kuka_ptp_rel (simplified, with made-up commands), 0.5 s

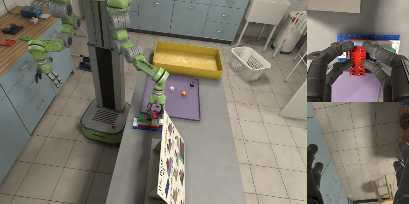R joints -5 -38 96 59 109 161 24, 427 -166 107, 0 0 -100, 0 100 0, 126, tips 18 -74 147, 18 74 147, -18 74 147, -18 -74 147. L joints 44 16 75 15 47 -119 98, 501 567 121, 19 3 -98, 18 -98 0, 13, tips 18 15 147, 18 -14 146, -18 -17 147, -18 17 147. Torso joints 735. Base. Camera 1301 673 1044, -69 -11 -71, -24 97 8

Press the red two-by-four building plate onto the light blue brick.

L: PTP_REL {A1 -0.27, A2 -1.93, A3 -0.62, A4 1.47, A5 -1.95, A6 2.35, A7 -0.84}
L: GRIP(13.2)
L: SET_middle({middle_x 0.0, middle_y 2.5, middle_z -1.0})
L: SET_ring({ring_x 0.0, ring_y -2.0, ring_z -1.0})
